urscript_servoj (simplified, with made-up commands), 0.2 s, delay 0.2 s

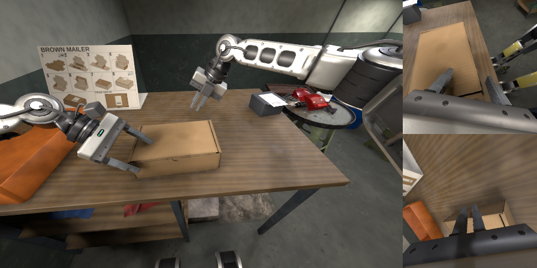R joints 99 23 -94 72 -69 66 -121, 562 -25 121, 13 46 -88, -19 -86 -48, 13. L joints 94 68 -99 117 -51 53 -81, 374 134 88, -4 -74 -67, -91 30 -27, 76. Torso joints 296. Base. Head -5 42. Camera 123 -8 376, 74 -6 -67, -9 -100 0
right: servoj([1.7280, 0.4076, -1.6457, 1.2534, -1.2045, 1.1577, -2.1169])
right: rq_move(226)
left: servoj([1.6465, 1.1900, -1.7336, 2.0484, -0.8955, 0.9326, -1.4120])
left: rq_move(80)
set_torso([0.296])
set_base([0.000, 0.000, 0.0000])
set_head([-0.0877, 0.7323])

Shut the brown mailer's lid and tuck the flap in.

right: servoj([1.7874, 0.7505, -1.7079, 1.5415, -1.2970, 1.0268, -1.8888])
right: rq_move(207)
left: servoj([1.6325, 1.1680, -1.7415, 2.0255, -0.9018, 0.9491, -1.4226])
set_torso([0.297])
set_base([0.000, 0.000, 0.0002])
set_head([-0.0867, 0.7311])
